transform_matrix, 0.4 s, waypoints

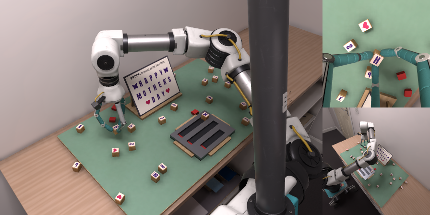R 621 3 82, 1 0 -100, 99 -11 1, 19, tips 0 -13 198, 15 7 199, -17 7 199. Base. Camera 11 351 780, 55 -51 -66, -68 -73 0
matrix: 0.111 0.994 0.012 0.621 0.994 -0.111 -0.001 0.003 0.001 0.012 -1.000 0.082; gripper: 0.019; thumb: 0.000 -0.013 0.198; index: 0.015 0.007 0.199; middle: -0.017 0.007 0.199
base: 0.000 0.000 0.000

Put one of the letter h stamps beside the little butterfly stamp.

matrix: 0.683 0.730 -0.006 0.559 0.730 -0.683 0.000 -0.126 -0.004 -0.004 -1.000 0.081; gripper: 0.004; thumb: 0.000 -0.007 0.196; index: 0.000 0.002 0.194; middle: -0.001 0.002 0.194
